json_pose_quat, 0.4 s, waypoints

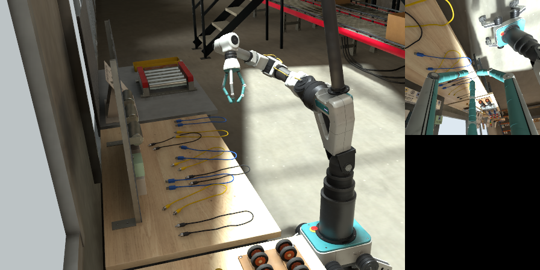R 406 -323 228, 10 48 -87, -62 72 33, 24, tips 0 -18 199, 16 9 200, -16 9 200. Base. Camera 963 1562 986, -18 -88 -43, -97 23 -7
{"arm": {"position": [0.406, -0.323, 0.228], "rotation": [0.126, -0.306, 0.918, 0.220], "gripper": 0.024, "thumb": [0.000, -0.018, 0.199], "index": [0.016, 0.009, 0.200], "middle": [-0.016, 0.009, 0.200]}, "base": [0.000, 0.000, 0.000]}

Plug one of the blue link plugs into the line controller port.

{"arm": {"position": [0.517, -0.251, 0.168], "rotation": [0.198, -0.471, 0.859, 0.029], "thumb": [0.000, -0.019, 0.200], "index": [0.016, 0.009, 0.199], "middle": [-0.016, 0.009, 0.199]}}
